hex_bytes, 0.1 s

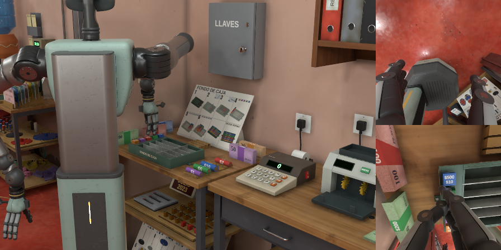R -193 630 2221, 4 100 -3, 65 -5 -76, 0, tips 0 22 137, 23 9 155, 0 30 157, -23 9 155. L -727 945 1777, 0 100 0, 23 0 97, 126, tips 0 76 145, 23 -74 147, 0 -74 147, -23 -74 147. Base. Camera 1518, 0 26 96, 100 0 0

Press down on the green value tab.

800800800800800800FFF8008177E980080080080081B80E800800800800800800800800800000800800800800800800800800800800800800800800800
